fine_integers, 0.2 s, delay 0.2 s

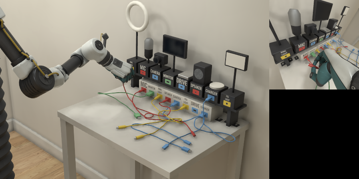R 473 -503 93, 46 9 -88, 19 -98 0, 0, tips 18 34 107, 19 53 109, 7 45 62, -10 42 56, -22 41 51. Base. Camera -1058 -1269 809, 83 39 -41, 43 -90 1
47315,-50337,9292,-29880,-2875,-7442,0,1767,3435,10652,1885,5274,10871,677,4501,6234,-993,4225,5613,-2174,4105,5101,0,0,0

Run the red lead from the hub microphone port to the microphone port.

47969,-51155,9376,-30569,1241,-7907,0,1784,4060,10320,2024,4495,10360,677,4504,6226,-1005,4250,5604,-2135,4106,5092,-2,0,0
